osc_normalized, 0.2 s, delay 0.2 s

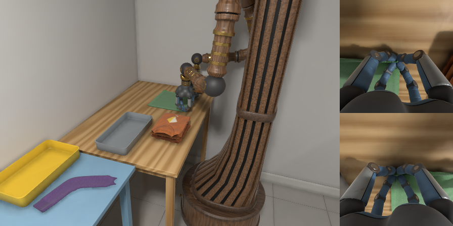R 325 -298 820, 0 0 -100, 71 70 0, 12, tips 0 -16 175, 15 -1 175, 0 16 174, -14 -1 175. L 329 -38 821, 0 0 -100, -70 71 0, 8, tips 0 14 175, 15 1 175, -1 -13 173, -10 -1 173. Base. Camera -57 1404 1580, 28 -84 -47, -94 -33 2

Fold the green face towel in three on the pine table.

[0.014, -0.002, 0.053, -0.001, 0.006, 0.005, 1.00, 0.000, 0.000, 0.000, 0.000, 0.000, 0.000, 0.000, 0.000, 0.000, 0.000, 0.000, 0.000, 0.010, 0.002, 0.055, 0.000, 0.010, 0.007, 1.00, 0.000, 0.000, 0.000, 0.000, 0.000, 0.000, 0.000, 0.000, 0.000, 0.000, 0.000, 0.000, 0.000, 0.000, 0.000]
